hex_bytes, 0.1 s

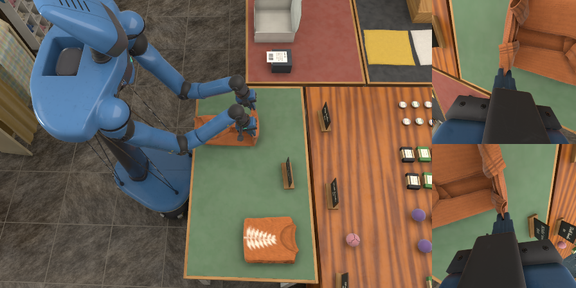R 110 1573 808, 37 93 0, 93 -37 -3, 4. L 115 1574 959, 37 93 -3, -93 37 3, 5. Base. Camera 1699, -4 90 43, 100 5 0

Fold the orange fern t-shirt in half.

7ED85282B800800800FEA7FE7AD822800800800ED779F80F804
